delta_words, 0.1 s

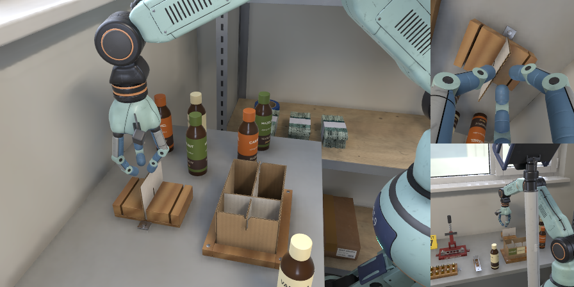R -150 411 571, 1 100 -1, -97 1 24, 20, tips 0 -18 147, 15 9 147, -16 9 147. Base. Camera 1399, -1 54 84, 100 1 0

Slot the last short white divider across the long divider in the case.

R down 12 tipaway 0 close 1t500500500i500500500m500500500
